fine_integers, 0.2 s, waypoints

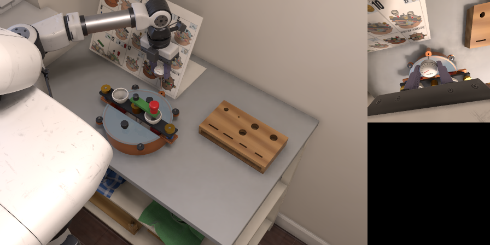R 721 113 991, -1 0 -100, 2 -100 0, 41. Base. Camera 10 -496 1949, 49 36 -80, 59 -80 1
72096,11305,99149,-31398,-265,215,4051,0,0,0

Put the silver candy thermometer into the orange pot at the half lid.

72096,11305,96549,-31426,-138,-13,3575,-40,15,0
